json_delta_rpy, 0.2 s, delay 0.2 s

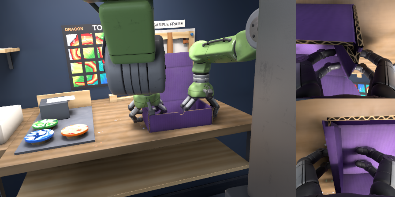R 564 -104 0, 1 3 -100, 0 100 3, 45, tips 18 -30 130, 18 31 130, -18 31 130, -18 -30 131. L 589 101 25, 54 -5 -84, 3 100 -4, 38, tips 18 26 130, 18 -29 130, -18 -20 130, -18 20 129. Base. Camera -223 229 320, 95 -16 -26, -18 -98 -6

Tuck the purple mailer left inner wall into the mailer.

{"right": {"grip": 0.42}, "left": {"position": {"x": 0.7, "y": 0.9, "z": -1.7}, "rotation": {"roll": 1.7, "pitch": -0.3, "yaw": 1.1}, "grip": 0.10, "thumb": {"thumb_x": 0.0, "thumb_y": -3.4, "thumb_z": 0.0}, "index": {"index_x": 0.0, "index_y": 2.7, "index_z": -0.4}, "middle": {"middle_x": 0.0, "middle_y": 2.6, "middle_z": -0.6}, "ring": {"ring_x": 0.0, "ring_y": -3.0, "ring_z": -0.4}}}
